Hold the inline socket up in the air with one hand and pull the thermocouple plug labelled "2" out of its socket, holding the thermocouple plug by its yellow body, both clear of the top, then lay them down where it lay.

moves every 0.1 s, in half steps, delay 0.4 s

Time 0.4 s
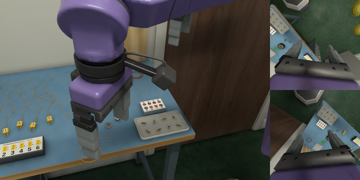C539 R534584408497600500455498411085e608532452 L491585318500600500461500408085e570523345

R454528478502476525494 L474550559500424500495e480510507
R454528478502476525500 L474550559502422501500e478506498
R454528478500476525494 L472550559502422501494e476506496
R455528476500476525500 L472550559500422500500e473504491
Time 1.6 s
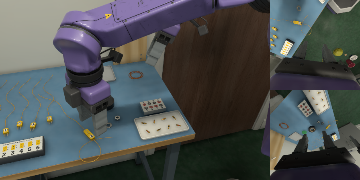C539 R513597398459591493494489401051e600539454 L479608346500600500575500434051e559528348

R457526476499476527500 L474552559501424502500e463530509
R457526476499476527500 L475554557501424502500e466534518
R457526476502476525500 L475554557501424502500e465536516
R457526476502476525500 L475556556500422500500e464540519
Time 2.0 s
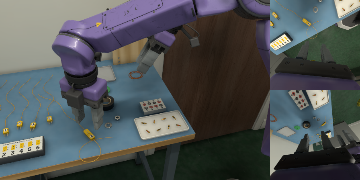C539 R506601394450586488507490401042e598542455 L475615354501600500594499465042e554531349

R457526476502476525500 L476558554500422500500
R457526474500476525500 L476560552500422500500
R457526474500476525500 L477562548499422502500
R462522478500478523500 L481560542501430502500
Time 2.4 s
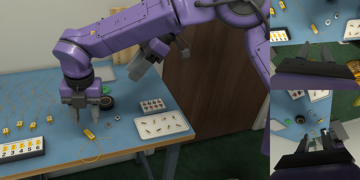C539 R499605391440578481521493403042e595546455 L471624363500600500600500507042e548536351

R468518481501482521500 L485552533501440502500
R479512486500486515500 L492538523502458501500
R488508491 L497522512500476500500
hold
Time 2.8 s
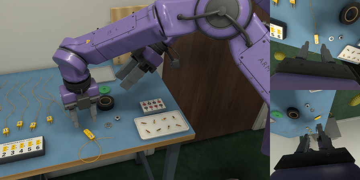C539 R492609387434570473534497406042e591551455 L467633371501600499588500547042e543544356

L499502502
hold
hold
L500502500
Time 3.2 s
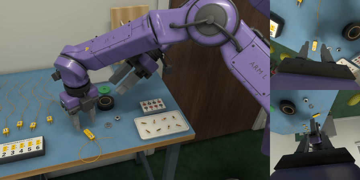C539 R489611384431565468542500409042e588555455 L465639374500600500575500566042e540550359

L500514500
L500526500500498500490
L500534500
L500536500
L500532500
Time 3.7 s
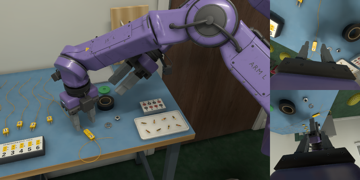C539 R489611384431565468542500409042e588555455 L465640375500600500575500567042e540550359

L500524500
L500518500
hold
L500506500
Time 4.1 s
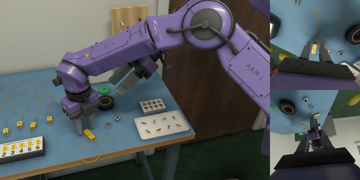C539 R489611384431565468542500409042e588555455 L465645375500600500574500567032e539552359

hold
hold
L500500500502500501468
hold
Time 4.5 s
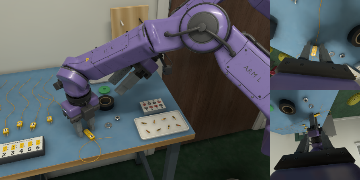C539 R489611385431565468542500409042e588555455 L465648375500600500574500567032e538554360

hold
hold
hold
hold
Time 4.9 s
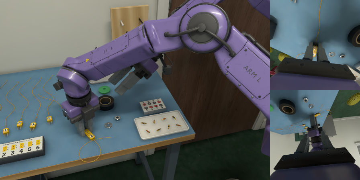C539 R489611385431565468542500409042e588555455 L465648375500600500574500567015e538554360

R498502499 L502494501500490500500
R496504499 L502488501500480500500
R492508498 L502480501498466499500
R490508497 L501478498498458499500e515500514
R489510495 L501478498498456499500e527520540
R489510495 L499482502500468500500e526524542
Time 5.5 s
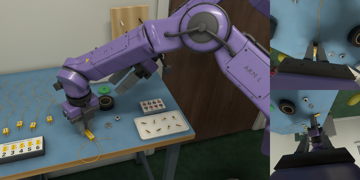C539 R489611384431565468542500409042e588555455 L465647375500600501572499569015e539553360

Le519520532
hold
hold
hold
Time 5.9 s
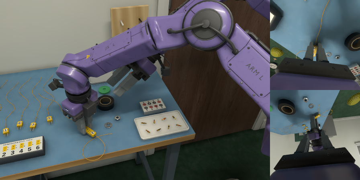C539 R487612384431565468542500409042e587556454 L465644374500600500558500581015e540554362

hold
hold
R501500498e494528515
Re490560530
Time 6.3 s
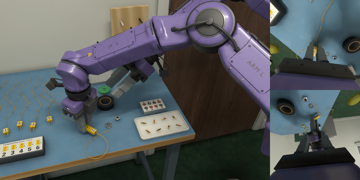C539 R486613384431565468542500409042e587557454 L465643375500600500552500585015e543556366

Re485588540
Re486598538
Re486604529
Re490606522
Re491610512
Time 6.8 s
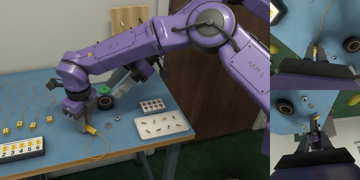C539 R486613383431565468542500409042e585564457 L465643375500600500552500585015e543556366

R498500501501504504500e491588502 L502494501504498501500
R497502497506510508500e493552494 L501486502510492503500
R498504491515516512500 L503474505518486503500e504462476
R500504484521522516500 L505464505524480502500e507448467
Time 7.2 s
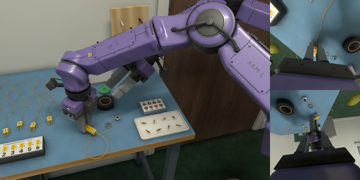C539 R486613383431565468542500409042e584576460 L465643375500600500552500585015e543556366

R501506482524526519500 L509456506530476504500e511440459
R499506479525528521500 L511454507532474504500e514436454
R501506482527530522500 L514454510534474505500e518436453
R501504482527530522500 L516454510534474505500
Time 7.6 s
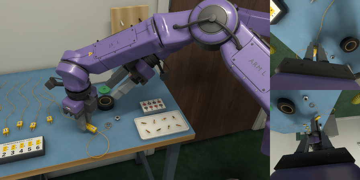C539 R486614383426563477535507407042e581585459 L465640375498600508547494588015e543552363

R501504482527530522500 L516454510534474505500
R501504480527530522500 L516454508534474505500
R503504480528530520500 L516452508534474505500
R503502480528530520500 L516452508534474505500
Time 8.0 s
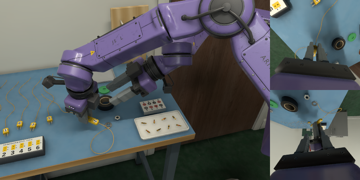C539 R486615379417556498519524405042e578580450 L467633377493597525534479592015e546542356

R505502483526528519500e490484411 L514456508530476504500
R504500486522524518500e493496424 L511462507526480503500
R503500490515518512500e496504445 L507472504520486503500
R502500494 L505484503512492501500
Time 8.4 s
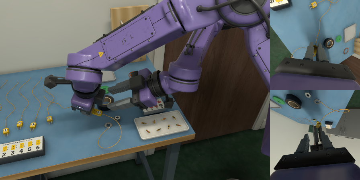C539 R486616377413547517503538407042e576576441 L469627378487591539523465591015e549536352

hold
hold
hold
hold
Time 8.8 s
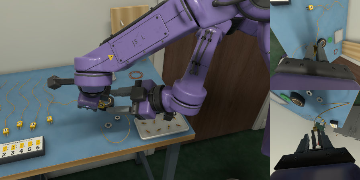C539 R486616375413536532488547413042e574574428 L471621379480585549514453587015e553530346

hold
hold
hold
hold
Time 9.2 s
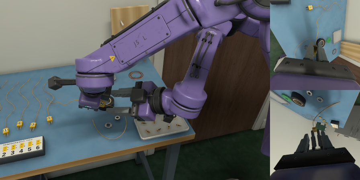C539 R486616374413535534486548413042e574574426 L471620379480584551513451586015e553530345

R486506507
R474510512502500501488
R465516516
R463516515502500499500
R470514513501500498500
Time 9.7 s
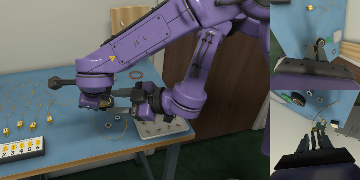C539 R486616374413536534486548413042e574575426 L471620379480584551514451586015e553530345

R477508508
R484506506
R488504505
hold
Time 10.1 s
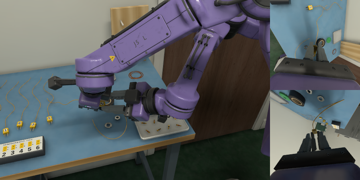C539 R481619376413535534486549414030e574578425 L471620379480584550514451586015e553530345

hold
hold
R500500500500500500470
hold
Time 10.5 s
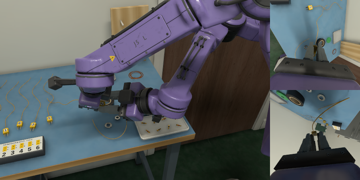C539 R479620377413536534486549414030e573579425 L471620379480584550514451586015e553530345

hold
hold
hold
hold
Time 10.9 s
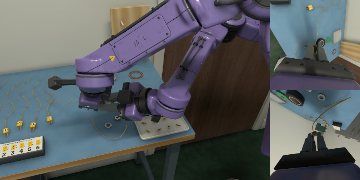C539 R478620378413536534486549414015e573579425 L471620379480584550514451586015e553530345

R506500500
R513502499
R523504500
R531508500
R540510498
R542510499
R537508499e501494513
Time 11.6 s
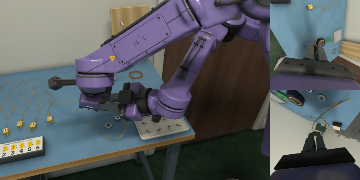C539 R479620378413536534486549414015e573579425 L472620379481584550514451586015e553530345

R531506502
hold
R510502501
hold
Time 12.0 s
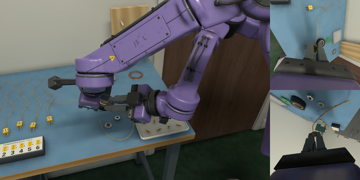C539 R485621377413536534487549414015e574576428 L471620379480584551514451586015e553530345

hold
hold
R494508498495496497500 L497508497494508500500
R488518497490490491500 L493520494487516501500
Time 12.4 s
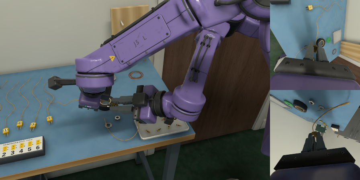C539 R488622377413536534487549414015e574576429 L471620379480584550514451586015e553530345

R480526497485484488500 L488532491479524501500
R474532497480480482500 L483540487475530500500
R472534497478478482500 L481542485471534499500
R470536496476476481500 L480544482471536501500
R470536494476476481500 L480544482471536501500
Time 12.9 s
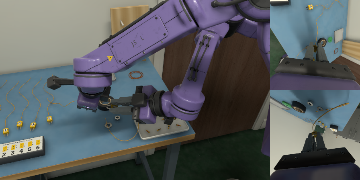C539 R487624377413540529492546412015e574578431 L471623378483586547519456588015e551531347

R470536494476476479500 L478544482471536501500
R470534494476476479500 L480544482469536500500
R473536493476474479500 L480544482469536500500
R475536493476474481500 L479544484469536500500
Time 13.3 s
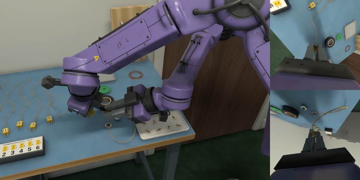C539 R482629376415550515505536407015e574583436 L468629376490592537534468588015e547536349

R477538494476476481500 L481544485471538501500
R481538495476476481500 L483546485471538501500
R483540494476476479500 L485546486471536501500
R489536493480478482500 L489542487473532501500
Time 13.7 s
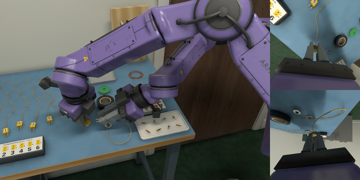C539 R477635375422562495523521405015e575592441 L464636373497598521553484583015e540545354

R493532494483484487500 L492536492479524501500
R497524497489490493500 L495528495487516501500
R499518498e501504498 L497520497e497520512
hold
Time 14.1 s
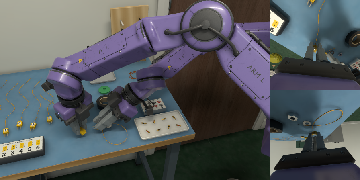C539 R474642374430568478536506407015e576598442 L462644371500600506569496572015e537553357

hold
hold
hold
R502502501501500498521 L502500501500500500521
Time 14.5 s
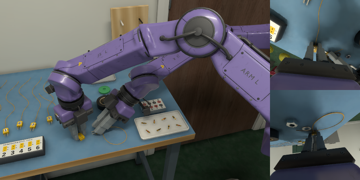C539 R474645374433569471540501408015e576600442 L461648370500600500574500567015e536556359

hold
hold
L500500500
R500496500 L500498500
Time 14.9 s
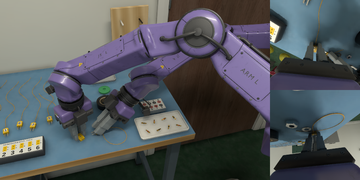C539 R474645374434569471540501408026e576599442 L461648370500600500574500567035e536557359

R502484501 L501488498
R506470502 L501474498
R518450503 L500452494
R530432504 L500432492
R548410506 L500410485
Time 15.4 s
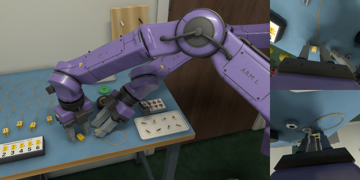C539 R474645374434570471540501408036e576599442 L461648370500600500574500567036e536556359

R563398506 L501396480
R564402507e519448555 L500398477
R556416506 L501414482
R536446505 L501444488
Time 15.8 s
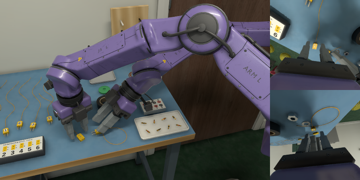C539 R476639374434569472540501408036e576595444 L461642369500600500574500567036e537553358

R518470503
hold
hold
hold
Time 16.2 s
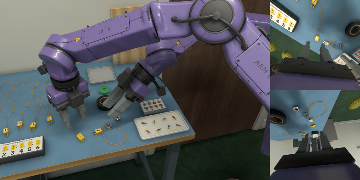C539 R486623375434569471540501408036e579586454 L461625366499600500574500567036e541545355

hold
hold
L500500500
hold
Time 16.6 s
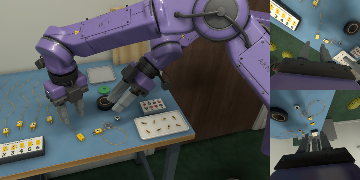C539 R488620375434570471540501408036e579585454 L461623366500600500574500567036e541545354

hold
hold
hold
hold
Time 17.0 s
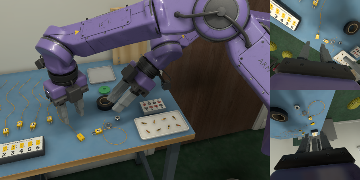C539 R488620375434570471540500408036e579585454 L461623366500600500574500567036e541545354

hold
hold
hold
hold
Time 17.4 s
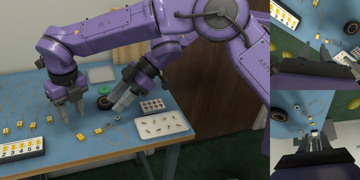C539 R488620375434570471540501408036e579585454 L461623366500600500574500567036e541545354

done
